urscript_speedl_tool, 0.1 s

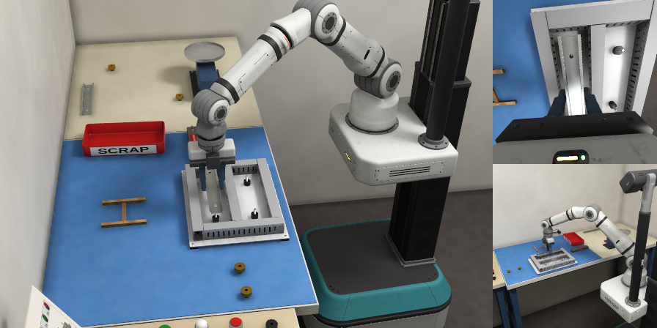R -80 1039 1400, 0 100 0, 99 0 15, 34. Base. Camera 1959, 0 57 82, 100 0 0

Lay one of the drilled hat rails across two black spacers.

speedl(in_tool([-0.006, -0.003, 0.023, 0.00, 0.00, 0.00]), a=5)
rq_move(255)
set_base([0.000, 0.000, 0.00])
